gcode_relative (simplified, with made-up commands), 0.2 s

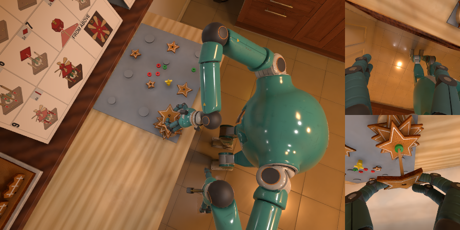R 489 0 187, 65 -22 -73, 40 91 9, 49, tips 0 -36 133, 12 35 131, -12 26 129. L 325 296 229, 1 1 -100, 0 -100 -1, 126, tips 0 75 145, 12 -74 147, -12 -74 147. Base. Camera 468 273 1058, 1 -31 -95, -100 -10 2

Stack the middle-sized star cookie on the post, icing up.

T1 G91 G1 X0.0 Y0.2 Z-21.2 A0.0 B0.0 C0.0 S34.1
